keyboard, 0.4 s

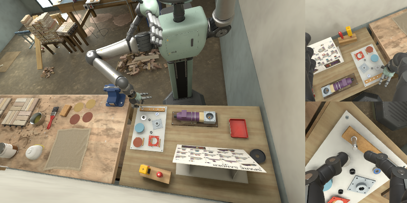R -311 989 552, 5 100 4, 79 -7 61, 24, tips 0 -22 145, 23 100 131, 0 20 147, -23 102 130. L -124 380 507, -35 61 -71, -83 15 53, 126, tips 0 76 145, 23 -74 147, 0 -74 147, -23 -74 147. Base. Camera 1087, -18 85 49, 98 21 0

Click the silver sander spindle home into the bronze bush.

R> d1 f29 w1
